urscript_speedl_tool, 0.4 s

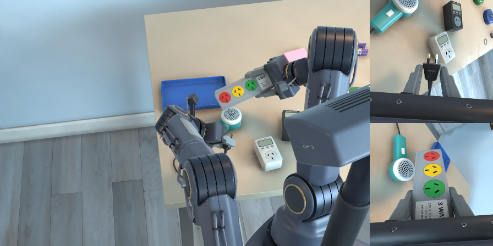R 158 1213 1080, -72 63 31, -45 -75 49, 58. L 66 1247 897, 60 75 26, 79 -54 -28, 30. Camera 1373, -3 79 61, 100 4 0

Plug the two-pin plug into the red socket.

speedl(in_tool([0.124, 0.003, -0.039, 0.07, -0.09, -1.00]), a=5) # right
rq_move(144) # right
speedl(in_tool([0.026, 0.015, -0.007, -0.14, 0.28, -0.73]), a=5) # left
rq_move(255) # left
